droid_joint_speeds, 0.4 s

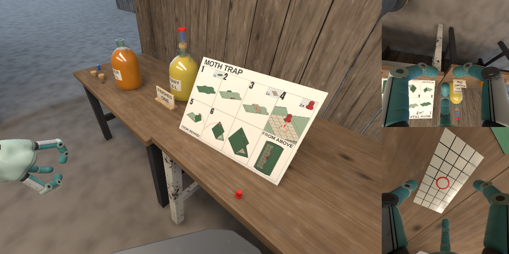R joints 49 91 -55 55 -119 103 -22, 278 -769 35, 0 0 -100, -70 72 0, 120, tips 0 -68 146, 58 34 147, -59 34 147. L joints 75 66 -63 124 -120 88 106, 471 246 121, 35 -36 -87, 31 92 -25, 32, tips 0 24 132, 21 -12 132, -20 -12 132. Torso joints 247. Base. Camera 107 -20 513, 75 -17 -64, -22 -97 0

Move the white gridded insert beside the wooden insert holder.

[-0.10, -0.02, -0.08, -0.02, 0.19, -0.20, 0.07, 0.15, 0.000, 0.000, 0.000, 0.000, 0.000, 0.000, 0.000, 0.000, 0.000, 0.00, 0.00, 0.00, 0.00, 0.00, 0.00, 0.00, 0.78, 0.000, 0.000, 0.000, 0.000, 0.000, 0.000, 0.000, 0.000, 0.000, 0.000, 0.000, 0.000, 0.000]
